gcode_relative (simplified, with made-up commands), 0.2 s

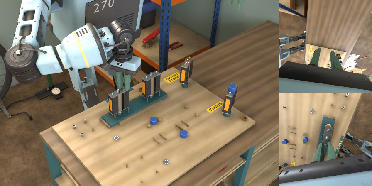R 379 -168 986, 0 0 -100, -89 -45 0, 15. L 436 299 1176, 0 0 -100, 100 1 0, 32. Base. Camera 1187 -723 1762, -61 47 -64, 61 79 0

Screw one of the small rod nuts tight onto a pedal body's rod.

T1 G91 G1 X-0.1 Y0.4 Z0.3 A0.0 B-0.1 C2.5 S24.2
